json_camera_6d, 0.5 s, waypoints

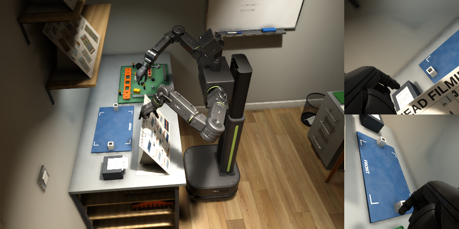R -208 -223 1959, -8 69 72, -71 47 -52, 26, tips 13 12 105, 13 65 106, 5 37 63, -8 33 56, -18 33 50. L -128 16 1520, 2 72 69, 100 -7 4, 60, tips 13 11 103, 13 -88 104, 5 -37 62, -9 -34 55, -18 -33 51. Base. Camera 1386, -2 -72 -69
{"right": {"position": [-0.208, -0.223, 1.959], "rotation": [0.696, 0.555, -0.456, -0.714, 0.465, -0.523], "gripper": 0.026, "thumb": [0.013, 0.012, 0.105], "index": [0.013, 0.065, 0.106], "middle": [0.005, 0.037, 0.063], "ring": [-0.008, 0.033, 0.056], "little": [-0.018, 0.033, 0.050]}, "left": {"position": [-0.128, 0.016, 1.520], "rotation": [-0.079, -0.690, 0.720, 0.997, -0.068, 0.045], "gripper": 0.060, "thumb": [0.013, 0.011, 0.103], "index": [0.013, -0.088, 0.104], "middle": [0.005, -0.037, 0.062], "ring": [-0.009, -0.034, 0.055], "little": [-0.018, -0.033, 0.051]}, "base": [0.000, 0.000, 0.000]}

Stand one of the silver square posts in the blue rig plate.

{"right": {"position": [-0.174, -0.193, 2.067], "rotation": [0.978, 0.205, 0.049, -0.105, 0.676, -0.729], "gripper": 0.019, "thumb": [0.013, 0.016, 0.105], "index": [0.013, 0.062, 0.106], "middle": [0.005, 0.037, 0.062], "ring": [-0.008, 0.034, 0.056], "little": [-0.018, 0.033, 0.050]}, "left": {"position": [-0.128, 0.016, 1.521], "rotation": [-0.080, -0.689, 0.721, 0.997, -0.068, 0.046], "gripper": 0.060, "thumb": [0.013, 0.010, 0.103], "index": [0.014, -0.089, 0.104], "middle": [0.005, -0.037, 0.062], "ring": [-0.009, -0.034, 0.056], "little": [-0.018, -0.033, 0.051]}, "base": [0.000, 0.000, 0.000]}
